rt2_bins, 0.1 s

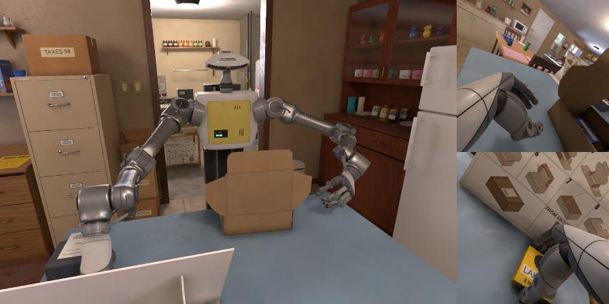R 850 -434 15, 0 0 -100, 99 11 0, 86, tips 10 0 134, 25 101 135, 6 104 135, -11 103 131. L 603 258 82, -4 -90 -43, -100 5 0, 35, tips 14 -25 134, 25 -77 135, 6 -76 135, -11 -77 131. Base. Camera 1403 -227 542, -94 16 -31, 18 98 -2

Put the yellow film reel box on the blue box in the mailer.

0 128 128 128 128 128 128 92 128 130 128 128 126 128 128 127 128 128 126 128 128 128 128 128 128 128 169 128 128 128 128 128 128 128 128 128 128 128 128 128 128 128
